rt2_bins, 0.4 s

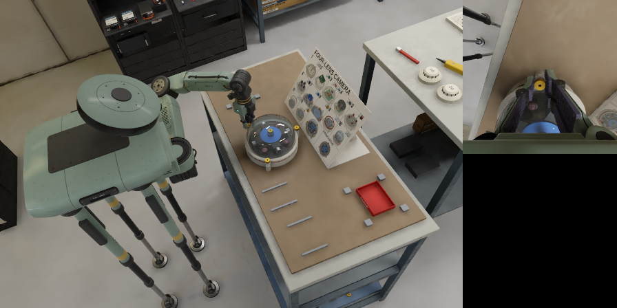R 554 140 87, 0 0 -100, 88 48 0, 19. Base. Camera 304 -905 1312, 9 60 -80, 94 -32 -14

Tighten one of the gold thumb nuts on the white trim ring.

0 128 128 128 128 128 128 184 128 128 128
